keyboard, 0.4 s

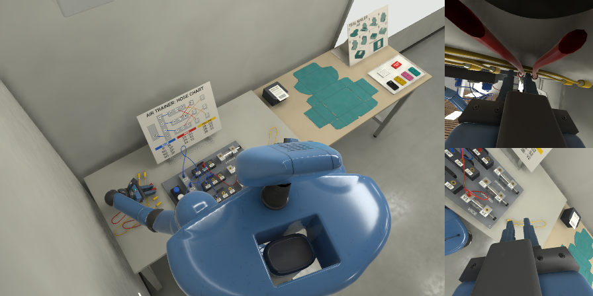R 316 1331 839, -47 74 48, 10 -50 86, 22. L -316 1567 715, 70 54 46, -54 0 84, 24. Base. Camera 1586, 3 85 53, 100 -4 0

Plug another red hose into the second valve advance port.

L> x24
